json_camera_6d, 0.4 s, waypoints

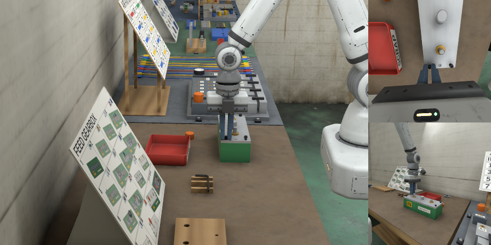R 117 34 1721, -1 95 32, 100 0 2, 8. Base. Camera 672, 1 -95 -33
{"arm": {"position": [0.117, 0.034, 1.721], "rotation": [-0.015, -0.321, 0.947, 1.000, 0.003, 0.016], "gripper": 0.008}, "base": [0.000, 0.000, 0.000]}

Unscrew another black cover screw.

{"arm": {"position": [0.116, 0.033, 1.722], "rotation": [-0.831, -0.189, 0.523, 0.556, -0.261, 0.789], "gripper": 0.000}, "base": [0.000, 0.000, 0.000]}
